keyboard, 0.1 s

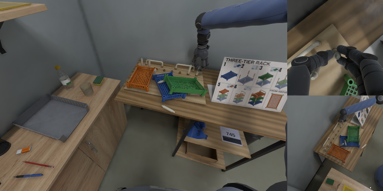R 451 536 827, 23 97 6, 53 -7 -84, 6, tips 0 -15 176, 15 13 177, -15 15 178. Base. Camera 629, 0 72 69, 100 0 0

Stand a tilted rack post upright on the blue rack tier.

> z5 thumb 0 -2 0 index 0 2 0 middle 0 2 0
